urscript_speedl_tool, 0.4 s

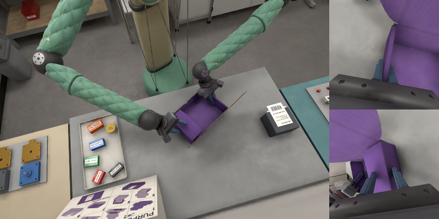R 11 865 290, 66 75 8, -60 59 -54, 46. L 196 923 452, 38 83 -41, -73 0 -68, 9. Base. Camera 1802, -7 91 41, 100 8 0

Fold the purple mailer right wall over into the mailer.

speedl(in_tool([0.001, -0.003, 0.004, -0.17, 0.02, -0.08]), a=5) # right
rq_move(150) # right
speedl(in_tool([0.000, 0.001, 0.000, 0.00, 0.00, 0.00]), a=5) # left
rq_move(243) # left
set_base([0.000, 0.000, 0.000])
